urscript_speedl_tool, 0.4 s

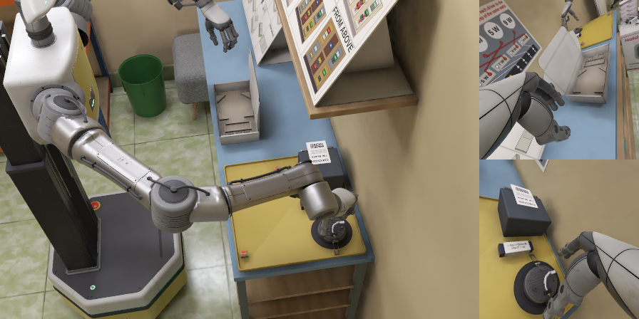R 186 1286 844, 0 100 0, 68 0 73, 104, tips 9 -10 133, 25 108 136, 7 112 136, -11 43 71. L -141 1235 1555, 6 100 -6, -74 9 67, 40, tips 14 -23 134, 25 -79 136, 6 -79 136, -11 -79 132. Base. Camera 2170, -5 77 64, 100 6 0

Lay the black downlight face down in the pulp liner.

speedl(in_tool([0.005, -0.005, 0.108, 0.00, 0.00, 0.01]), a=5) # right
rq_move(18) # right
set_thumb([0.001, 0.004, -0.001]) # right
set_index([-0.001, -0.003, 0.000]) # right
set_middle([0.000, -0.004, 0.000]) # right
set_ring([0.000, 0.000, 0.002]) # right
speedl(in_tool([0.000, 0.000, 0.000, 0.00, 0.00, 0.00]), a=5) # left
rq_move(157) # left
set_thumb([0.000, 0.000, 0.000]) # left
set_index([0.000, 0.000, 0.000]) # left
set_middle([0.000, 0.000, 0.000]) # left
set_ring([0.000, 0.000, 0.000]) # left
set_base([0.000, 0.000, 0.000])
